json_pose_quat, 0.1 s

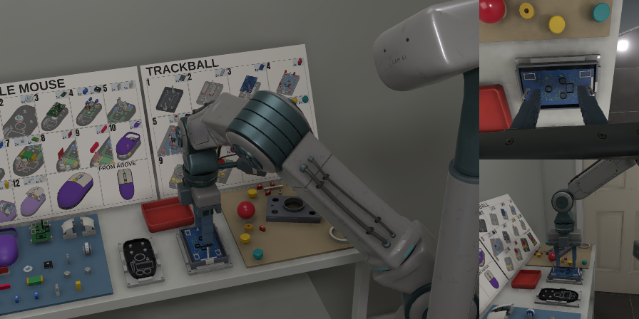R 552 127 879, 0 0 -100, -96 30 0, 47. Camera -543 784 1857, 70 -48 -54, -57 -82 -2
{"arm": {"position": [0.552, 0.127, 0.879], "rotation": [0.001, 0.593, -0.805, 0.000], "gripper": 0.047}}

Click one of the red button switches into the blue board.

{"arm": {"position": [0.551, 0.111, 0.899], "rotation": [0.001, 0.690, -0.724, 0.000]}}
